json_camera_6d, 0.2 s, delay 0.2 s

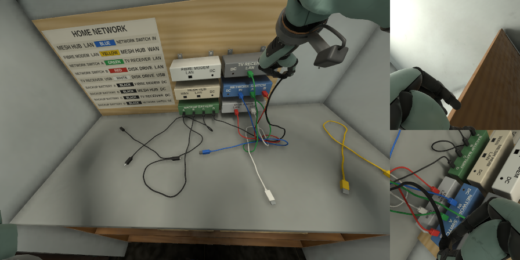R 217 -138 318, 75 20 63, -62 -10 78, 2, tips 13 28 105, 14 48 106, 5 37 53. L -76 -365 88, 50 -72 49, -63 8 77, 15, tips 13 -20 104, 13 -59 105, 5 -36 62. Base. Head 17 27. Camera 416, -9 -71 -70
{"right": {"position": [0.217, -0.138, 0.318], "rotation": [-0.223, 0.974, -0.046, -0.620, -0.105, 0.778], "gripper": 0.002, "thumb": [0.013, 0.028, 0.105], "index": [0.014, 0.048, 0.106], "middle": [0.005, 0.037, 0.053]}, "left": {"position": [-0.076, -0.365, 0.088], "rotation": [0.593, 0.692, 0.412, -0.632, 0.083, 0.771], "gripper": 0.015, "thumb": [0.013, -0.020, 0.104], "index": [0.013, -0.059, 0.105], "middle": [0.005, -0.036, 0.062]}, "base": [0.000, 0.000, 0.000], "head": [0.291, 0.476]}

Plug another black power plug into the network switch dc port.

{"right": {"position": [0.157, -0.132, 0.360], "rotation": [0.110, 0.987, -0.121, -0.761, 0.162, 0.629], "gripper": 0.000, "thumb": [0.014, 0.039, 0.101], "index": [0.015, 0.036, 0.102], "middle": [0.005, 0.037, 0.053]}, "left": {"position": [-0.076, -0.365, 0.088], "rotation": [0.593, 0.692, 0.412, -0.631, 0.082, 0.771], "gripper": 0.015, "thumb": [0.013, -0.019, 0.104], "index": [0.012, -0.059, 0.105], "middle": [0.005, -0.036, 0.063]}, "base": [0.000, 0.000, 0.000], "head": [0.291, 0.476]}
